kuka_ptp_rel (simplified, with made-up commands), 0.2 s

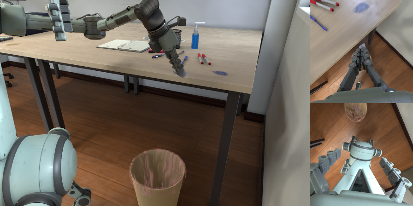R joints 131 17 -92 113 -50 85 -87, 330 42 949, 0 0 -100, 0 -100 0, 116. L joints 76 26 -68 93 46 -101 77, 680 119 802, 49 19 -85, 37 -93 0, 1. Torso joints 228. Camera 441 -592 1062, 18 86 -47, 98 -21 -1

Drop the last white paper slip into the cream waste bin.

L: PTP_REL {A1 -1.77, A2 -5.09, A3 -3.35, A4 -4.39, A5 -2.49, A6 -0.82, A7 0.94}
L: GRIP(0.0)
